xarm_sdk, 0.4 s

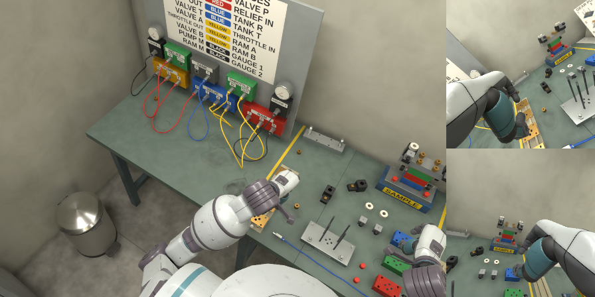R 641 -192 1080, 40 18 -90, 90 -29 34, 15, tips 21 33 153, 23 83 155, 8 54 93. L 592 193 1017, 19 -1 -98, -98 4 -19, 15, tips 24 -33 133, 25 -84 135, 8 -54 93. Base. Camera -13 57 2067, 50 32 -80, 56 -83 2
right.set_servo_cartesian([640.8, -192.0, 1080.1, 159.5, -16.2, 78.0])
right.set_gripper_position(108)
right.move_thumb(21.3, 32.8, 153.2)
right.move_index(23.1, 82.7, 154.8)
right.move_middle(8.3, 54.2, 92.9)
left.set_servo_cartesian([592.4, 193.0, 1016.9, -169.3, 0.0, -92.1])
left.set_gripper_position(109)
left.move_thumb(24.1, -33.2, 132.9)
left.move_index(25.5, -83.6, 135.4)
left.move_middle(8.4, -54.3, 92.7)
base.move(0.0, 0.0, 0.0)

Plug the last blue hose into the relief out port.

right.set_servo_cartesian([628.5, -149.4, 1080.7, 173.5, -25.8, 65.1])
right.move_thumb(21.5, 33.4, 152.9)
right.move_index(22.7, 82.7, 154.4)
right.move_middle(8.3, 54.1, 93.0)
left.set_servo_cartesian([569.4, 175.0, 931.6, -177.8, -0.5, -92.8])
left.set_gripper_position(108)
left.move_thumb(24.0, -33.2, 132.9)
left.move_index(25.7, -82.8, 135.3)
left.move_middle(8.3, -54.3, 92.5)
base.move(0.0, -0.1, 0.0)
